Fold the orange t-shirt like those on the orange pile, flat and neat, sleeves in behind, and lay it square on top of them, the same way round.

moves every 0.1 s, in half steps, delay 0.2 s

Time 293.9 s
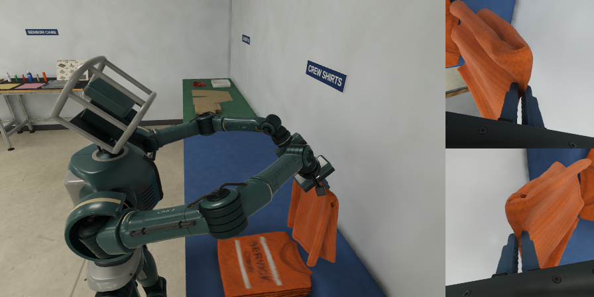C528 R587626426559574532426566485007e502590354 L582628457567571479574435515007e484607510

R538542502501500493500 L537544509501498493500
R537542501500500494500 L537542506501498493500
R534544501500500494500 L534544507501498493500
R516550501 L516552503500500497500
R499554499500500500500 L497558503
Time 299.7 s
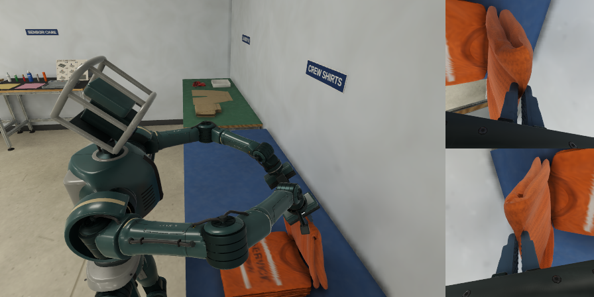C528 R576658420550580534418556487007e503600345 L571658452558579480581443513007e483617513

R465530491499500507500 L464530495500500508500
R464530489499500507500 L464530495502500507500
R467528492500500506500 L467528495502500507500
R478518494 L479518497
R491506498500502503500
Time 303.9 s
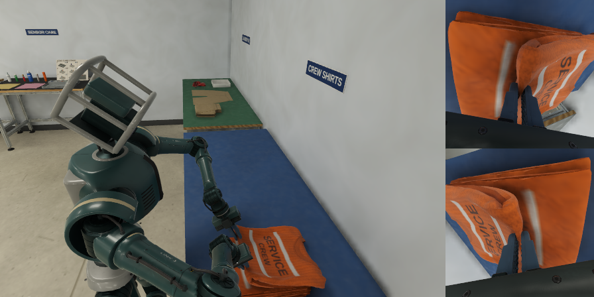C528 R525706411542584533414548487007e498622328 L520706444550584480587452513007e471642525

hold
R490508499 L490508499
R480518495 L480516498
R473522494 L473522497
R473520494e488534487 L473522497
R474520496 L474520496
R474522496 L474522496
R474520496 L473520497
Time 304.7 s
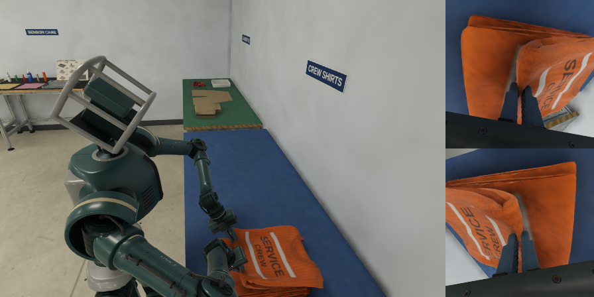C528 R520709411542584533414549487007e497627327 L516710443550584480586452513007e470645525

R471518493 L470520497
R470518495 L471518496
R470520495 L470520495e496514496
R470520495 L470520495e496514496
R470518495 L471518496e494514497
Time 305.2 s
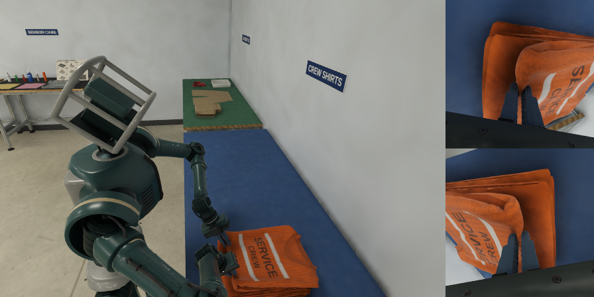C528 R513715410542584533414549487007e495634325 L508716442550584480586452513007e467650525

R481510497 L480512498
hold
R499504499
hold
R499502499500500503504 L499502501501500501504
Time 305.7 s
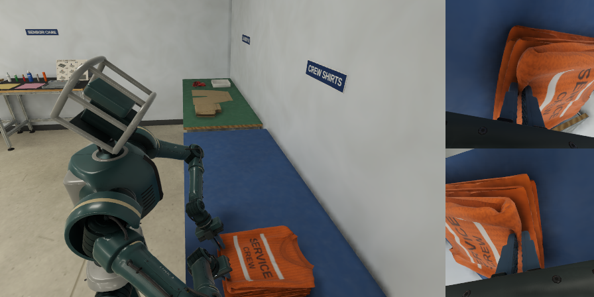C528 R508719409543584533414549487008e493638325 L503719441551584480586451513008e466653524

hold
R501500499499500501509 L504498501500500500505
R506496500500500500500 L506496503
R506494503500500500509 L507494501500500500508
R506494503
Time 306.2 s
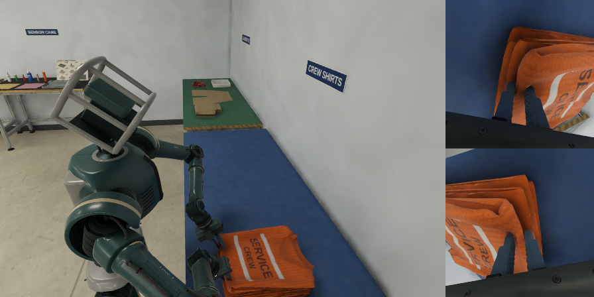C528 R507719409542584533413548487017e493637325 L503719441551584481586451513017e466653524

R503492500 L503494500499500501500
R491482492499500504500 L489482503497500506500
R479472487499500510500 L476468506499500510500
R472466486498500511500e498466482 L471464506498500511500
R472464486498500511500e499462486 L471464506498500511500
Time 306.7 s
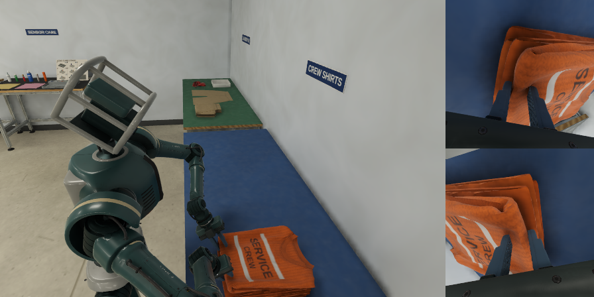C528 R508716408541585533413547487026e493635324 L503717442549585480587453513025e467651525

R479460484498500514500 L475460507498500514500
R485456484498500517500 L479456508498500517500
R488454484497500519500 L482454511497500519500
R489458485497500519500 L484458509497500519500
R492474491 L491474508
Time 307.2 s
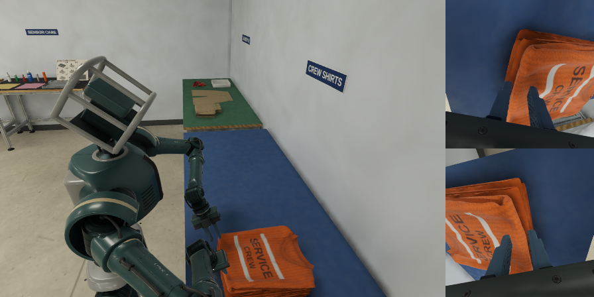C528 R501706404530590532408536486026e492625319 L495706444538590479592464514025e466644530

R497490497
L500500500
hold
hold
hold
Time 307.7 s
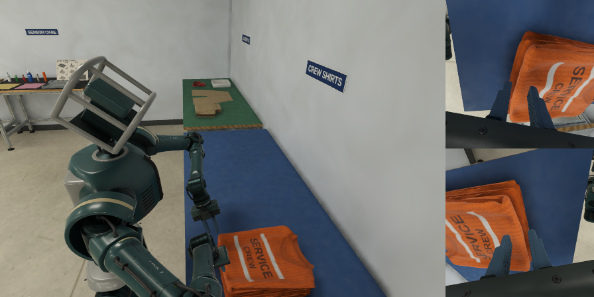C528 R500700402523593531405528486026e490619317 L493700445531592477595472514025e466640532

R500502500
hold
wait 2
R508472491503498503511 L505470512496500502512
R516442482509498505523 L507440525490502502523
R517428478510498504500e452454452 L509426529489502501500e467448546
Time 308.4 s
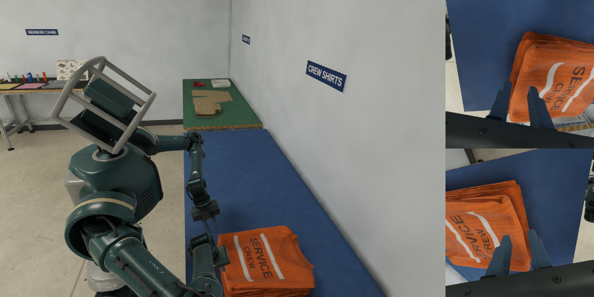C528 R500700402522593531405528486026e490619317 L493700445530593477595472514025e466640532

R514428478510496504524 L507430528489502501525e465450542
R517430478510496504500 L509430529489502501500
R517430478510498504517 L509430529489504501518
R517430478510498504500 L509430529489504501500
R519430479510496504512 L509430529489502501512
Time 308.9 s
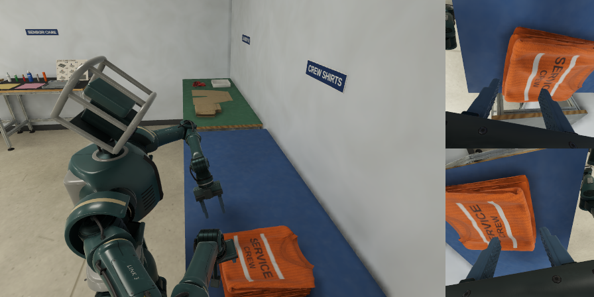C528 R504681396518590540404526485065e478610305 L495681453529590467596475515065e458628542

R522430479510496504500 L513430528490502499500
R524430482510498504510 L518428524489504498511
R526430483513498504500 L520428523487504499500
R525430484513498504510 L518430524487502499510
R523430483511496502500 L518430524489502498500
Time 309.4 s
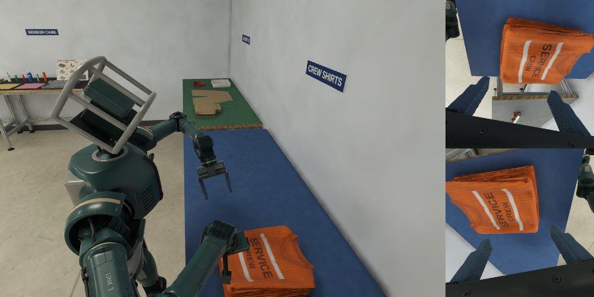C528 R509662390514586549404524485090e467609298 L499662461528586457596476514091e447620549

R525430484513496501511 L517430523489504498510
R525430484513498501500e488490495 L520428523487504496500e479480505
R525434484511498502500e493484499 L518434522489502498500
R515458489e499490501 L509458514493502499500
L503486505
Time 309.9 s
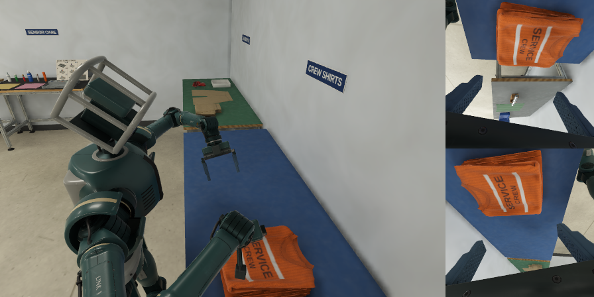C528 R516643386511580559404524486110e462608296 L504642467529580447596475515110e440616552

hold
hold
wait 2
L501502499
hold
L500502500
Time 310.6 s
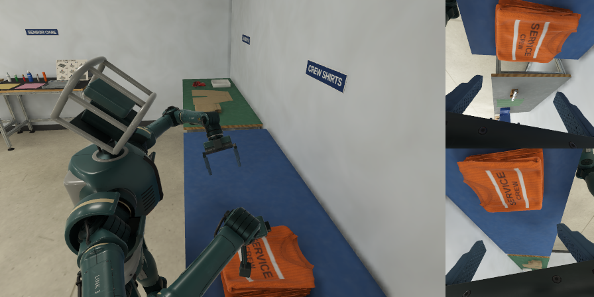C528 R517639385510579561404524485110e462606296 L504639468528579445596476514110e439615552

hold
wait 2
R478494494500500503500 L477494498500500503500
R456486490500500506500 L453488496499500504500
R444482488500500506500 L443482495497500506500
R444484488500500506500 L443484495499500507500
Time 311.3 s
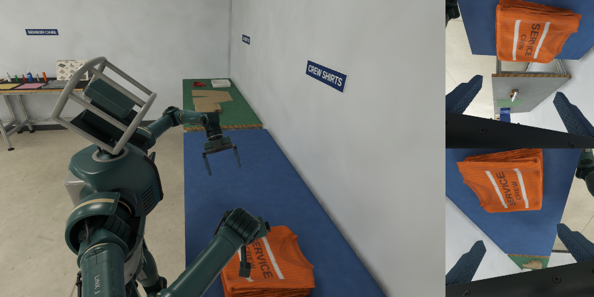C528 R516639385510579561404523485110e461607295 L503639468527579445596477514110e439615553

R446486489499500507500 L446484494499500507500
R450486490 L449486494499500507500
R468490493499500504500 L467492495
hold
R500502500 L500500500
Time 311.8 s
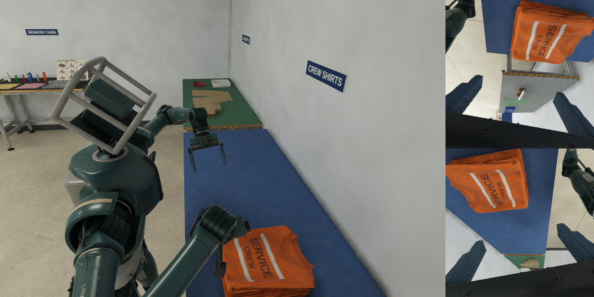C528 R501635382506579561403519486110e453611292 L488635467523580444597482515110e431614555

hold
hold
L500500500
hold
hold
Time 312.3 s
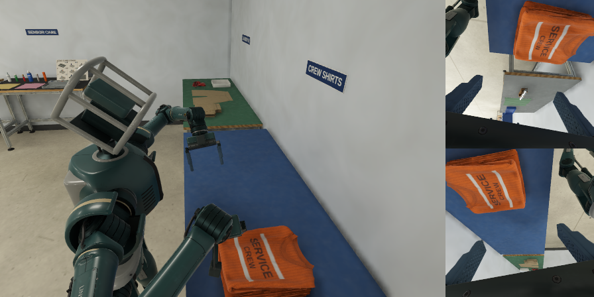C528 R499634381505580560403517486110e452612292 L486634467523580444597483515110e431614555

hold
hold
hold
hold
hold
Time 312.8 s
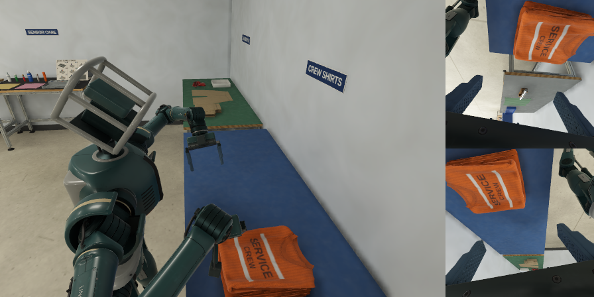C528 R499634381505580560403517486110e452612292 L486634467523580444597483515110e431614555

hold
hold
hold
hold
hold
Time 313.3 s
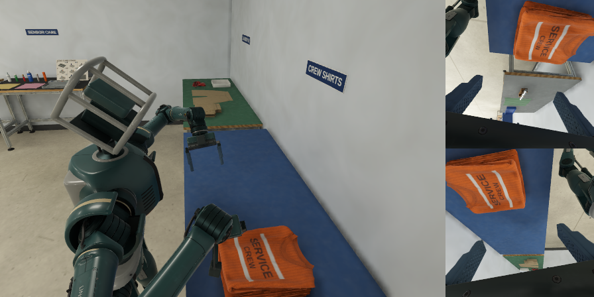C528 R499634381505580560403517486110e452612292 L486635467523580444597483515110e431614555

done
